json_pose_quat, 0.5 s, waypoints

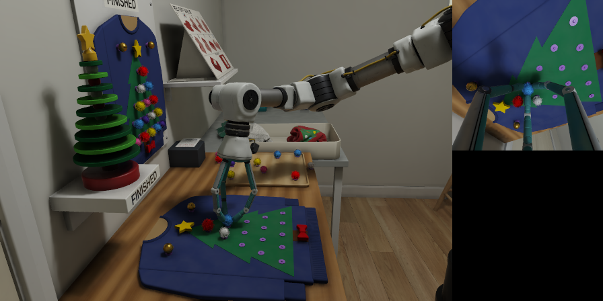R 603 14 863, 13 22 -97, -50 86 13, 22, tips 0 -16 199, 16 9 199, -15 8 199. Base. Camera 466 717 1281, 17 -93 -32, -98 -16 -6
{"arm": {"position": [0.603, 0.014, 0.863], "rotation": [0.091, -0.253, 0.959, 0.093], "gripper": 0.022, "thumb": [0.000, -0.016, 0.199], "index": [0.016, 0.009, 0.199], "middle": [-0.015, 0.008, 0.199]}, "base": [0.000, 0.000, 0.000]}

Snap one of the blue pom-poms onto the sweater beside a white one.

{"arm": {"position": [0.602, 0.014, 0.857], "rotation": [0.092, -0.252, 0.959, 0.093], "gripper": 0.006, "thumb": [0.000, -0.009, 0.197], "index": [0.005, 0.002, 0.195], "middle": [-0.005, 0.003, 0.196]}}
